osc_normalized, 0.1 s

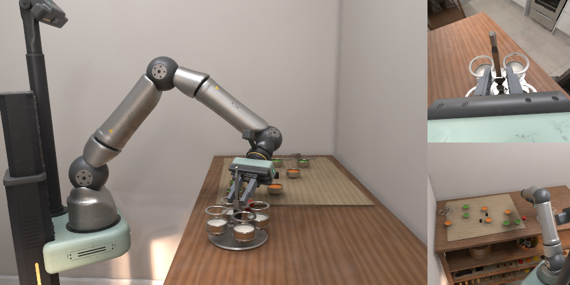R 341 -389 100, -73 -43 -53, -51 86 0, 27. Base. Camera -73 -1094 406, 44 88 -19, 89 -45 -3

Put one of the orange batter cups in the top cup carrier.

[0.030, 0.020, 0.030, 0.000, 0.000, 0.000, 0.52, 0.000, 0.000, 0.000]
